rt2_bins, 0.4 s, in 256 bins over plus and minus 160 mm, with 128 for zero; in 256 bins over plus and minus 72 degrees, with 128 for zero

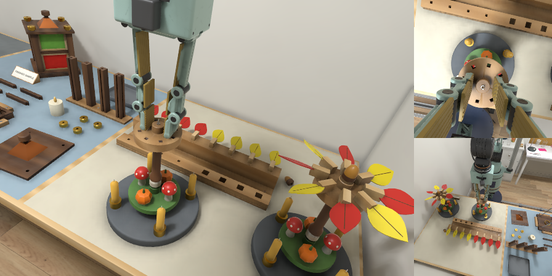R 663 -12 242, 0 0 -100, 8 -100 0, 35. Camera 303 -232 512, 77 26 -58, 42 -90 15

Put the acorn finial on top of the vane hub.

0 128 128 144 128 128 128 204
